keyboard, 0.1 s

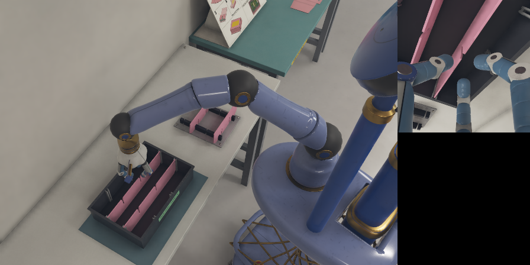R -195 1082 678, 2 100 7, -86 -2 50, 30, tips 0 -23 147, 20 12 147, -20 11 146. Camera 1197, 0 79 61, 100 0 0

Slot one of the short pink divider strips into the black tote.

> d15 r2 w22 z2
